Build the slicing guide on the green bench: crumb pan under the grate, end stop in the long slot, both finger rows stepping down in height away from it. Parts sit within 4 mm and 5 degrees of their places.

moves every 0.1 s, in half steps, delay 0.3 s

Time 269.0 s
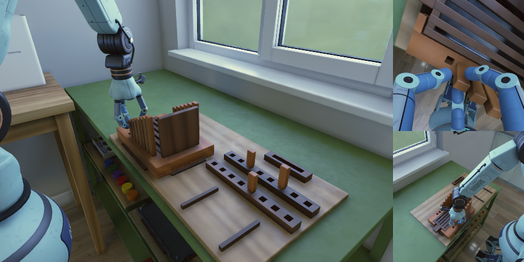C528 R447587436501600502558501418025t500480645i518510646m482509646e432455383

R503456497
R513438493t500499500
R533430481
R556434467498500499500
R576446456
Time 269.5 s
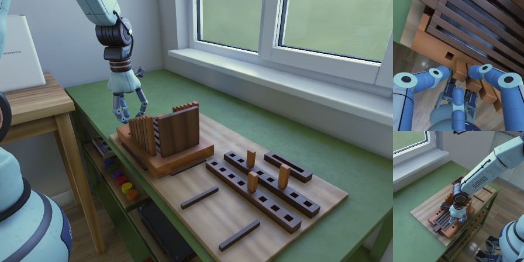C528 R448579435501600502558501418031t500477647i521512647m479512646e431453379

R587460449
R590472446
R592478447
R592484447498500499500
R594488445
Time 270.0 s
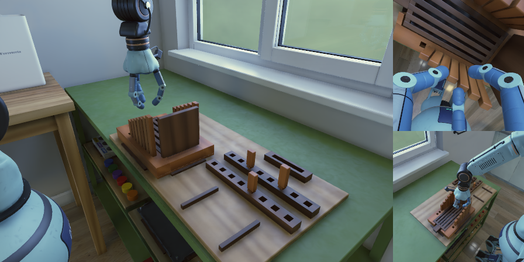C528 R466564424501600502558501418032t500476646i521512647m479512646e430447366

R595494443498500499500
R592502445
R594512445
R594522447
R594528447498500499500
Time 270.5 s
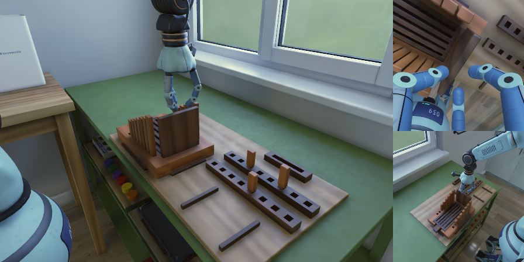C528 R492560409500600502558502418032t500476646i521512647m480512646e436448362

R593532449
R593534451
R593538451
R591540450
R591540450
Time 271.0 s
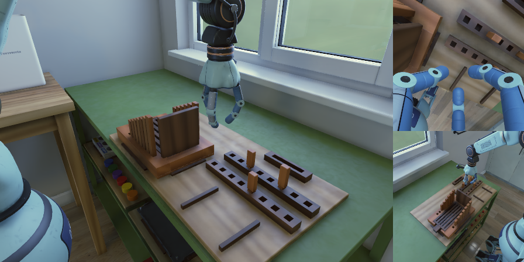C528 R517567395500600502558501418032t500476646i521512647m480512646e451455363

R588540452
R583538456
R572536464
R558534470
R535538481
